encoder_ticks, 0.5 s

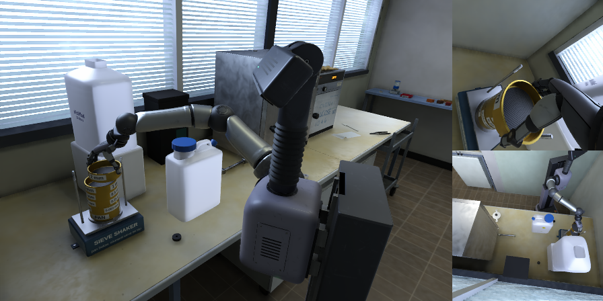R joints 120 27 58 71 -84 -52 41, 659 -100 289, 3 1 -100, 100 5 3, 81, tips 13 -17 100, 18 96 100, 3 94 103, -11 92 101. Torso joints 740. Base. Camera -11 565 769, 30 -86 -41, -93 -35 5
3412,2357,2712,2858,1093,1452,2519,81,13,-17,100,18,96,100,3,94,103,-11,92,101,740,0,0,2048

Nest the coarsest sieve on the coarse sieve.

3355,2320,2729,2731,1135,1472,2411,81,10,-6,103,16,86,104,4,85,105,-10,86,103,740,0,0,2048
